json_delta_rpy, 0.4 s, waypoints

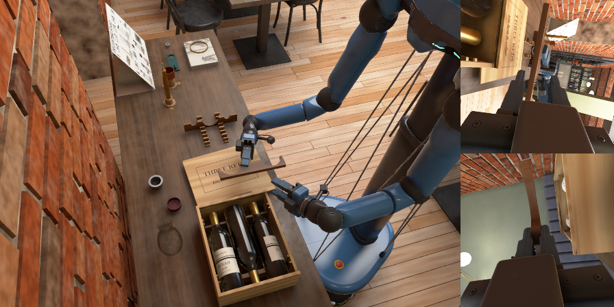R 539 -85 176, 41 91 7, 2 6 -100, 13. L 472 58 219, 41 -86 -31, 0 -34 94, 36. Base. Camera 801 655 1264, -16 -59 -79, -96 27 0

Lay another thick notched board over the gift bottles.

{"right": {"position": {"x": -14.8, "y": 59.8, "z": 15.8}, "rotation": {"roll": 13.9, "pitch": 0.7, "yaw": 0.6}, "grip": 0.00}, "left": {"position": {"x": 0.1, "y": 0.1, "z": 0.0}}, "base": {"forward": 0.0, "left": -0.1, "turn_left": 0.0}}
